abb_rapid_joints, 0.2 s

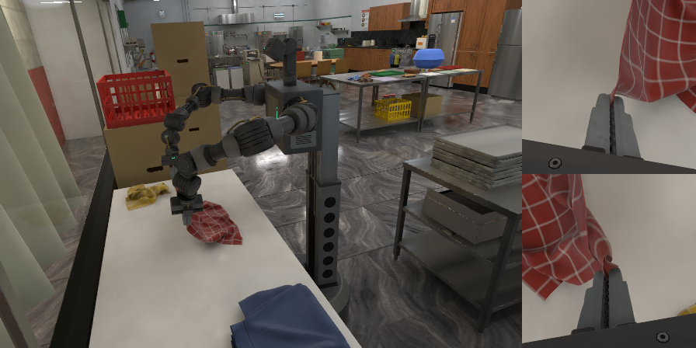R joints 96 12 -120 72 -41 22 60, 631 -53 962, 4 39 -92, 99 14 10, 3. L joints 100 52 -121 90 -46 17 -132, 571 363 962, 14 -35 -92, -99 -13 -10, 2. Torso joints 803. Base. Camera 475 1471 1604, -16 -90 -40, -98 20 -5
T_ROB_R: MoveAbsJ [96.3,11.5,-120.3,71.9,-41.2,22.0,60.2], vmax, fine, tool0;
T_ROB_R: g_MoveTo 3.4;
T_ROB_L: MoveAbsJ [100.0,52.3,-121.5,89.9,-46.5,17.1,-132.0], vmax, fine, tool0;
T_ROB_L: g_MoveTo 2.2;
Set_torso [803.2];
Set_base [0.0,0.0,0.0];

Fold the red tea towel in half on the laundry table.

T_ROB_R: MoveAbsJ [93.2,8.6,-121.8,63.6,-39.3,24.0,56.9], vmax, fine, tool0;
T_ROB_R: g_MoveTo 5.5;
T_ROB_L: MoveAbsJ [97.0,49.1,-122.6,83.3,-42.7,18.3,-134.2], vmax, fine, tool0;
T_ROB_L: g_MoveTo 5.4;
